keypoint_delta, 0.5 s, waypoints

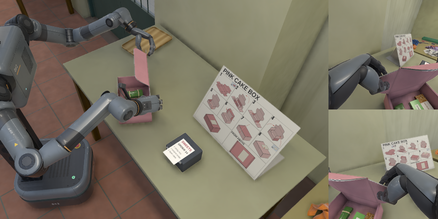R -60 904 796, -5 71 70, 99 -2 10, 17, tips 17 28 123, 25 62 125, 6 61 125, -14 63 121. L -92 905 1107, 9 71 -70, -99 2 -10, 18, tips 17 -29 123, 25 -64 125, 6 -64 124, -14 -63 121. Base. Camera 1107, 0 77 63, 100 0 0

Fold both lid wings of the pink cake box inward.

R500500500517500502483500498t500508500i499489500m500490500r500490500 L500500500516500502484500498t500492500i500510500m500510500r500510500 B500500500
